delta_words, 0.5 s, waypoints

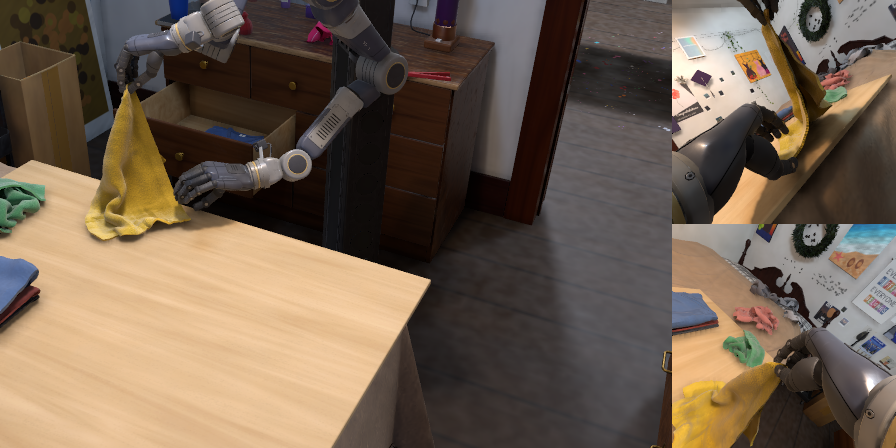R -376 654 1484, -38 92 -8, -93 -37 6, 0, tips 19 46 122, 26 60 126, 4 54 124, -12 51 122, -28 53 109. L -267 891 1453, -70 69 -18, 62 71 33, 41, tips 15 -20 124, 21 -76 125, 4 -77 125, -12 -77 122, -27 -79 109. Base. Camera 943, 3 54 84, 100 -5 0

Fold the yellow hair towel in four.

R left 1 away 1 tipaway 0t501527484i494478491m500493496 L left 23 down 6 near 13 ccw 1 close 4t500499500i500502500m500503500r500503500l500503500 B500500500
